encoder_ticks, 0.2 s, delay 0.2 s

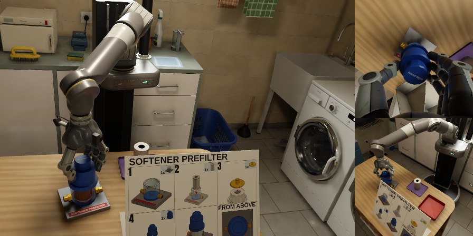R joints 5 54 -39 68 10 82 167, 676 -299 147, 0 0 -100, -58 81 0, 71, tips 0 -45 176, 30 41 178, 0 50 178, -30 38 177. Torso joints 776. Camera 1481 -435 814, -76 42 -49, 42 90 13
2105,2661,1602,2821,2160,2979,3949,71,0,-45,176,30,41,178,0,50,178,-30,38,177,776

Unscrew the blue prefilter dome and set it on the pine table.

2136,2639,1673,2825,2107,2952,3653,56,0,-21,170,30,29,176,0,29,175,-30,30,176,776
